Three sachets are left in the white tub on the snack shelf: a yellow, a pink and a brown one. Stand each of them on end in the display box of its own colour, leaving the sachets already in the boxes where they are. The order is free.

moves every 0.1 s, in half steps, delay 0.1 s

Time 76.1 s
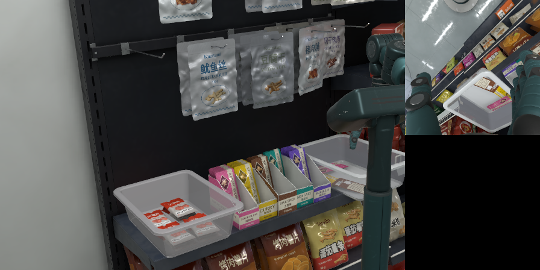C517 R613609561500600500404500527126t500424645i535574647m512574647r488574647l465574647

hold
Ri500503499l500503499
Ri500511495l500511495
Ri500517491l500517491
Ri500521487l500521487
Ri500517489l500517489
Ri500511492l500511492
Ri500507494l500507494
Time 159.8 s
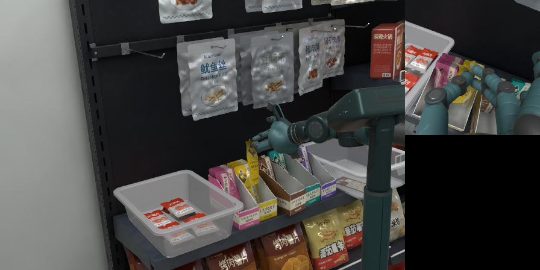C517 R532614587438537569567478571000t500492645i535588640m512506649r488503645l465589639

hold
hold
hold
hold
hold
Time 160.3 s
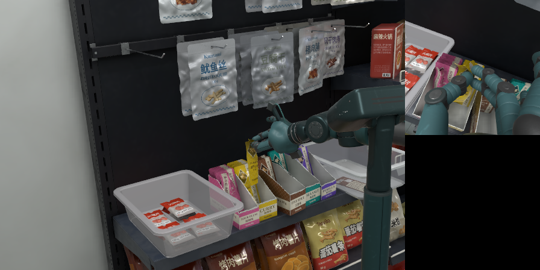C517 R532614587438537569567478571000t500491645i535588640m512506649r488503645l465588640

hold
hold
hold
hold
hold
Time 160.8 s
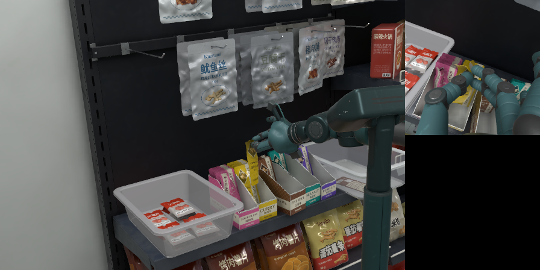C517 R532614587438537569567478571000t500492645i535588640m512506649r488503645l465588640

hold
hold
hold
hold
hold
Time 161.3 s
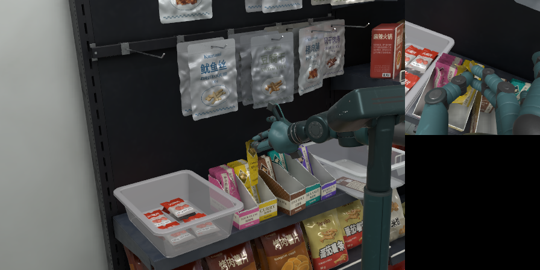C517 R532614587438537569567478571000t500492645i535588640m512506649r488503645l465588640

hold
hold
hold
hold
hold
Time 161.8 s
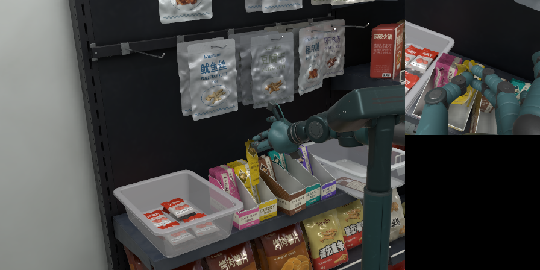C517 R532614587438537569567478571000t500492645i535588640m512506649r488503645l465588640

hold
hold
hold
hold
hold
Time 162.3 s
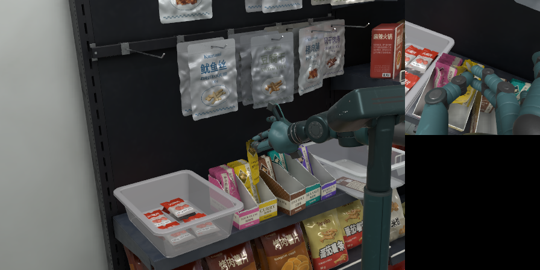C517 R532614587438537569567478571000t500492645i535588640m512505648r488503645l465588640

hold
hold
hold
hold
hold
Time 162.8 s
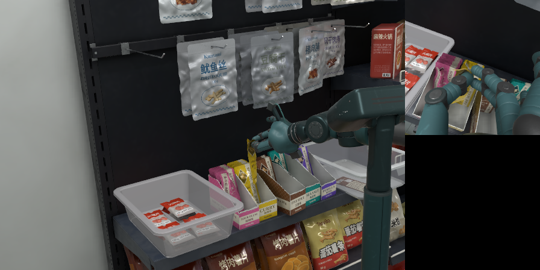C517 R532614587438537569567478571000t500492645i535588640m512506649r488503645l465588640

hold
hold
hold
hold
R500500506498488500500
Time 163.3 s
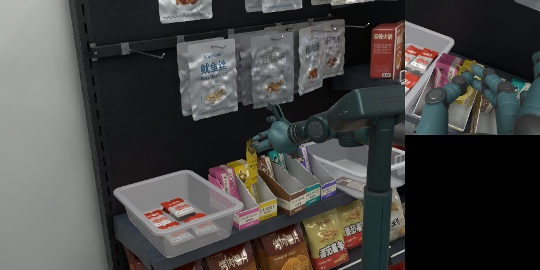C517 R532614587438537569567478571000t500492645i535588640m512507649r488503645l465588640

R504500509496476501500
R514500510498466501500
R522502503500462502500
R525508500504466499500i500500501l500499501
R523520499507472496500t500506497i500498502m500489495r500498499l500497502
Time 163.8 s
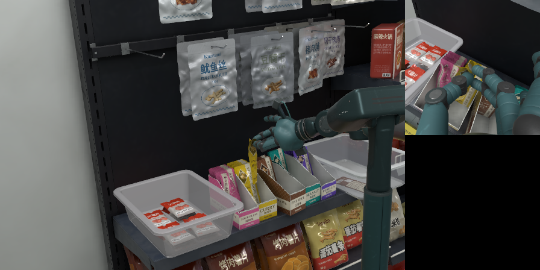C517 R534614588424538554549479584000t500492644i535588640m512507649r488503645l465588640

R511534497506484493500t500505498i500496503m500490496r500499500l500495502
R500548500501496494500i500499500m500490496l500498501
R492554498497504495500i500501499l500501499
R492554500497508495500
R488550499498512493500l500502499
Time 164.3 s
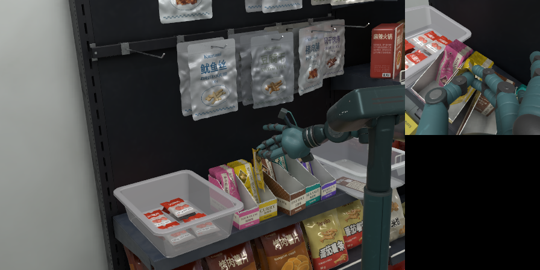C517 R535624587422540549542475587000t500493644i535587641m512507649r488503646l465586641

R482548498498516491500l500502499
R478542499499520489500
R478534505500522490500t500505498i500499500m500489495r500498499l500499501
R478524513500520492500t500504498i500498501m500490495r500499499l500498501
R479514519499516496500i500498501m500489495r500498499l500497502
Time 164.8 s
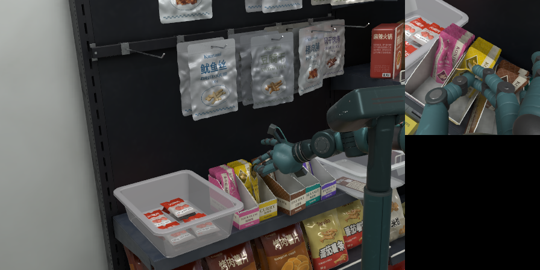C517 R531635588433546559552472581000t500494644i535586641m512507650r488504646l465587640

R481506520498510500500t500503499m500490496r500499500l500499500
R484502517498506500500i500501499l500501499
R491502510500504500500i500502499l500502499
hold
R500500500i500502499
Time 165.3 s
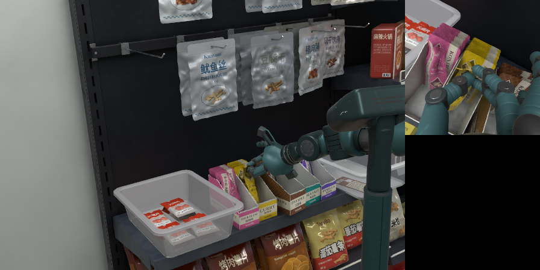C517 R528636592438547563557473577000t500494644i535587640m512508650r488504646l465587640

Rl500501500
hold
hold
Rl500501499
Rl500502498
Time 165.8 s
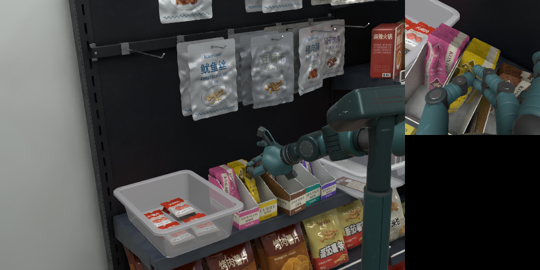C517 R528636592438547563557473577000t500494644i535588640m512508650r488504646l465589640

Rl500502499
Rl500499500
Rl500498501
Rl500501499
Rl500500499
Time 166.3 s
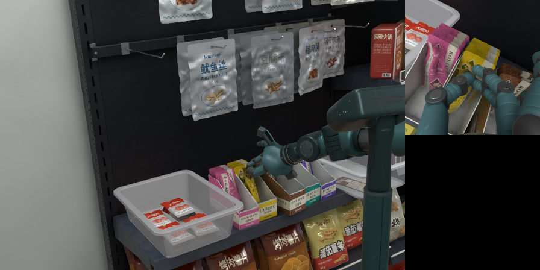C517 R528636592438547563557473577000t500493644i535588640m512508650r488504646l465588640

R498502500500504500500
R496506499500512498500l500499501
R494510499501520496500
R495510495503526495500
R498506493505526495500
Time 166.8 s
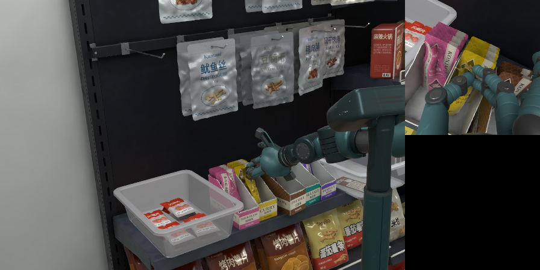C517 R527637592445548568564471572000t500493644i535588640m512507650r488504646l465589639

Rm500489495r500499499
R499500498502506499500m500490495
hold
R500502500
hold
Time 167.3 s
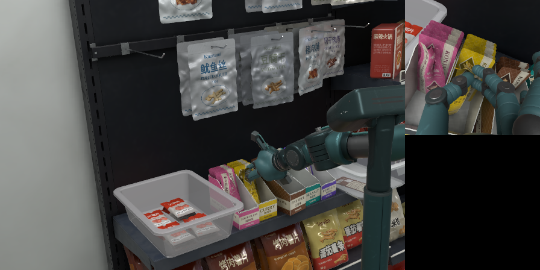C517 R527638591452547574570469565000t500493644i535588640m512507649r488503646l465589640

hold
hold
hold
hold
hold
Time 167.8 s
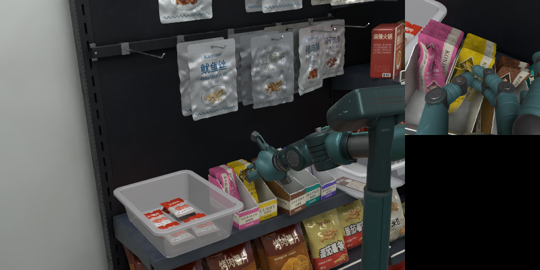C517 R527638591452547574570468565000t500493644i535588640m512507649r488504646l465589640

hold
hold
hold
hold
hold
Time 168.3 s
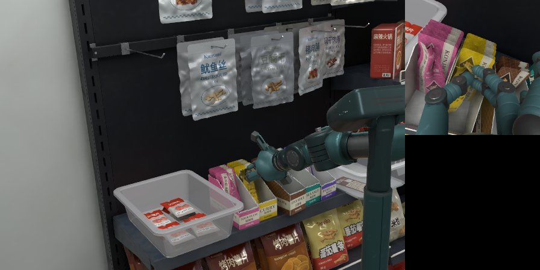C517 R527638591452547574570468565000t500492644i535588640m512507649r488504646l465589640

hold
hold
hold
hold
hold
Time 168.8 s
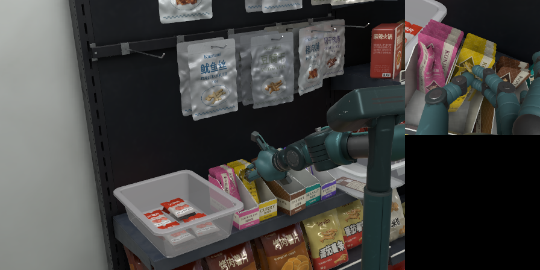C517 R527638591452547574570468565000t500493644i535588640m512507649r488503646l465589640

hold
hold
hold
hold
hold
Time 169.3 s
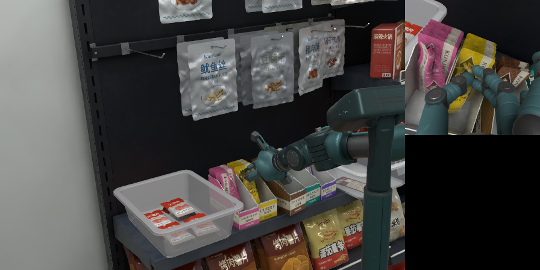C517 R527638591452547574570468565000t500492645i535588640m512507649r488503646l465589640

hold
hold
hold
hold
hold
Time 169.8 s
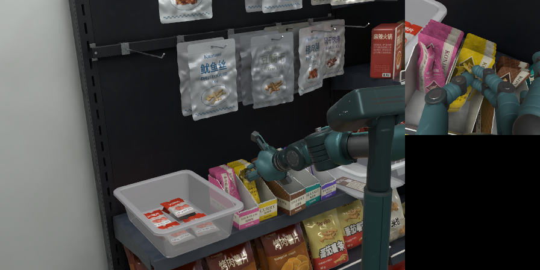C517 R527638591452547574570468565000t500492645i535588640m512507649r488503646l465589640

hold
hold
hold
hold
hold
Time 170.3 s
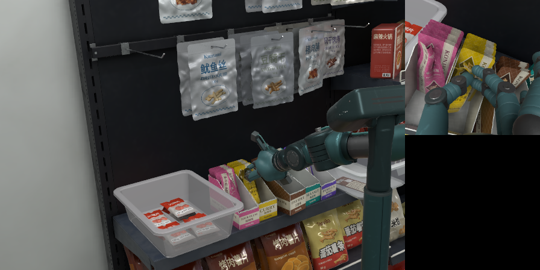C517 R527638591452547574570468565000t500492645i535588640m512507649r488503646l465589640

hold
hold
hold
hold
hold
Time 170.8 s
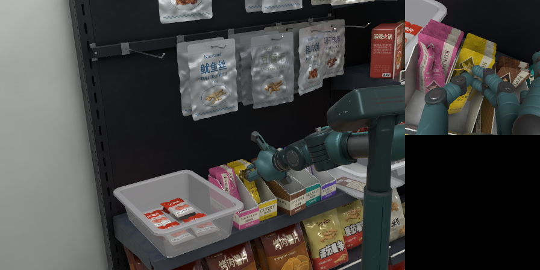C517 R527638591452547574570468565000t500492645i535588640m512506649r488503646l465589640

hold
hold
hold
hold
hold
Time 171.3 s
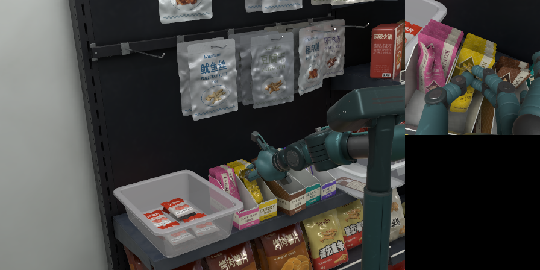C517 R527638591452547574570468565000t500492645i535588640m512506649r488503646l465589640

hold
hold
hold
hold
hold
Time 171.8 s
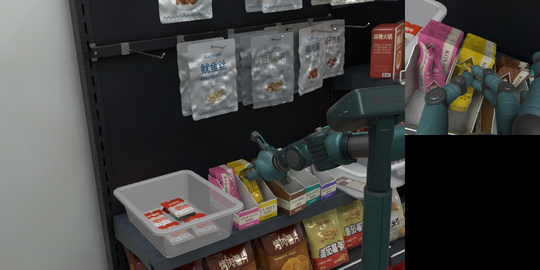C517 R527638591452547574570468565000t500492645i535588640m512507649r488503646l465589640

hold
hold
hold
hold
hold
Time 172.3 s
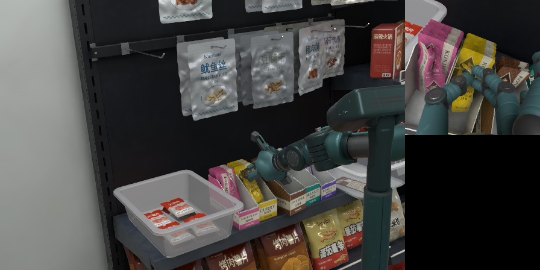C517 R527638591452547574570468565000t500492645i535588640m512507649r488503646l465589640

hold
hold
hold
hold
hold
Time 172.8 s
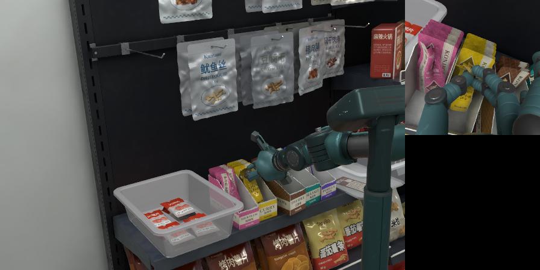C517 R527638591452547574570468565000t500492645i535588640m512507649r488503646l465589640

hold
hold
hold
hold
hold
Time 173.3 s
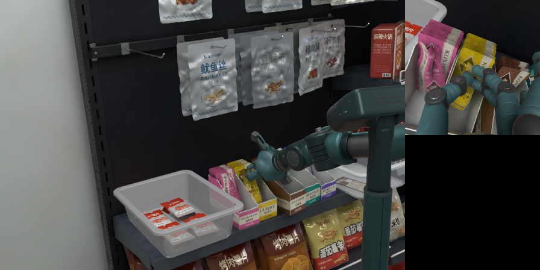C517 R527638591452547574570468565000t500492645i535588640m512507649r488503645l465589640

hold
hold
hold
hold
hold
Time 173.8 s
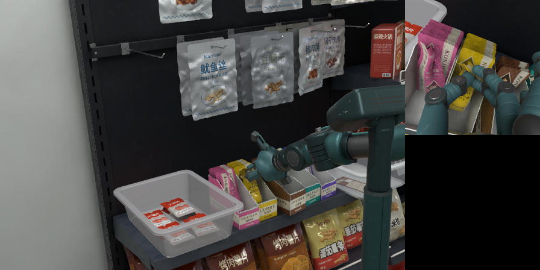C517 R527638591452547574570468565000t500493644i535588640m512507649r488503645l465589640

hold
hold
hold
hold
hold
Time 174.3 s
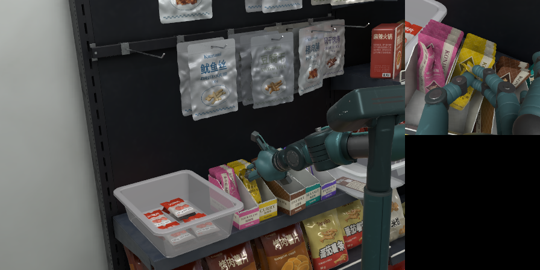C517 R527638591452547574570468565000t500493644i535588640m512507649r488503645l465589640

hold
hold
hold
hold
hold
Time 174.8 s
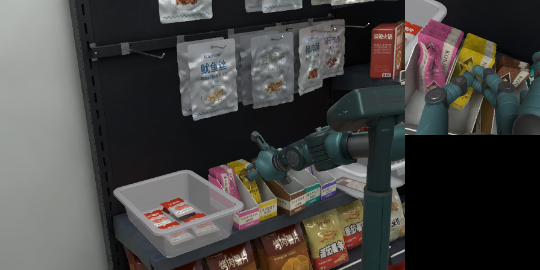C517 R527638591452547574570468565000t500493644i535588640m512508649r488503645l465589640

hold
hold
hold
hold
hold
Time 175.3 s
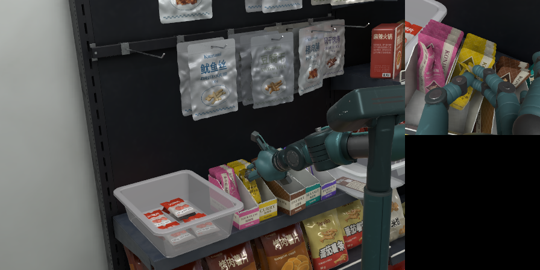C517 R527638591452547574570468565000t500493644i535588640m512508649r488503645l465589640

hold
hold
hold
hold
hold
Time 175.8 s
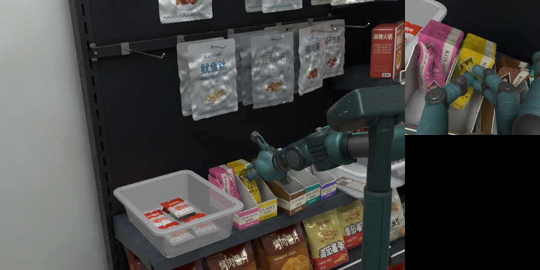C517 R527638591452547574570468565000t500493644i535588640m512508649r488503645l465589640

hold
hold
hold
hold
hold
